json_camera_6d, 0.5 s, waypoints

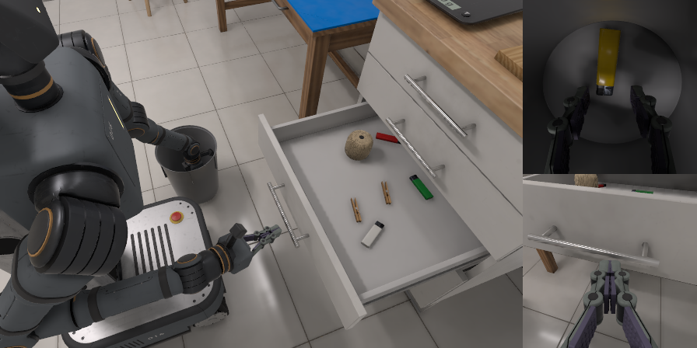R 30 145 807, 77 -27 58, 59 66 -48, 0. L -282 23 1459, 0 59 81, 60 65 -47, 50. Camera 1235, 0 -58 -81
{"right": {"position": [0.030, 0.145, 0.807], "rotation": [0.249, -0.705, -0.664, 0.587, 0.655, -0.476], "gripper": 0.000}, "left": {"position": [-0.282, 0.023, 1.459], "rotation": [0.801, -0.486, 0.351, 0.599, 0.648, -0.470], "gripper": 0.050}}

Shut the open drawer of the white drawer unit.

{"right": {"position": [0.056, 0.137, 0.811], "rotation": [0.249, -0.704, -0.665, 0.586, 0.656, -0.475], "gripper": 0.000}, "left": {"position": [-0.282, -0.025, 1.391], "rotation": [0.801, -0.486, 0.349, 0.598, 0.649, -0.470], "gripper": 0.050}}
